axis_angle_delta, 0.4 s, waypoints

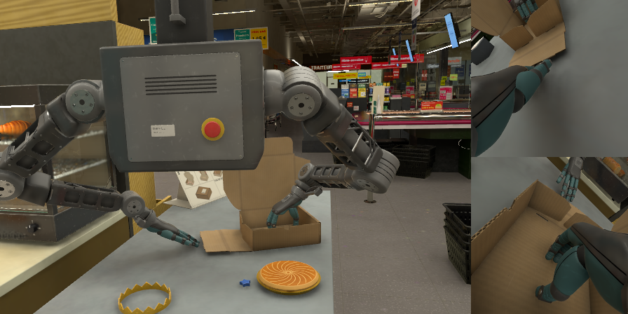R 449 -221 837, 0 1 -100, -21 98 1, 50, tips 14 12 124, 21 75 125, 4 79 125, -12 80 122. L 302 159 812, 1 0 -100, -56 83 -1, 29, tips 56 -104 75, 27 -141 100, 4 -153 102, -17 -145 98. Base. Camera -883 -180 1344, 98 9 -17, 8 -100 -4

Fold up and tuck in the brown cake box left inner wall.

right position: -0.4 0.1 -0.8; rotation: 0.56 0.83 0.03 0.3; gripper: 5.0; thumb: 0.1 0.3 0.0; index: 0.0 0.3 0.0; middle: 0.0 0.0 0.0; ring: 0.0 0.0 0.0
left position: 0.9 -3.5 -1.2; rotation: -0.86 -0.51 0.02 3.2; thumb: 0.0 0.0 0.0; index: 0.0 -0.3 -0.4; middle: 0.0 0.0 0.0; ring: 0.0 0.1 0.0
